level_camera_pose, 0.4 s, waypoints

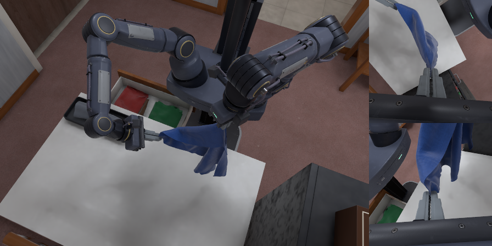R -58 857 397, 75 64 15, 12 10 -99, 2. L 141 641 342, -3 100 4, 85 1 53, 3. Base. Camera 1940, 4 88 47, 100 -5 0
R486714349575564515512510401002 L535660335497600504585501553003 B500500500

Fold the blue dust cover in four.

R477699350556582514514507401000 L537663335492599507573501568005
